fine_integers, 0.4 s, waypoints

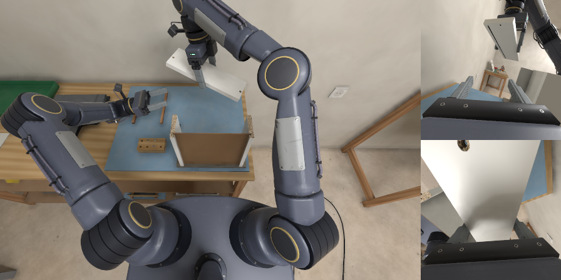R 536 10 326, -13 -20 -97, 93 -37 -5, 90. L 551 189 208, 19 -97 18, -97 -15 19, 79. Base. Head 0 60. Camera 41 2 746, 50 0 -87, 0 -100 0
53601,1034,32586,25018,17141,-3400,8974,55053,18867,20802,12609,-8479,12881,7917,0,0,0,23,10448

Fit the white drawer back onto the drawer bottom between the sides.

51040,876,32208,28326,12307,-4318,7971,53437,19715,19193,16194,-5707,12019,2771,1,-5,-1,31,10445
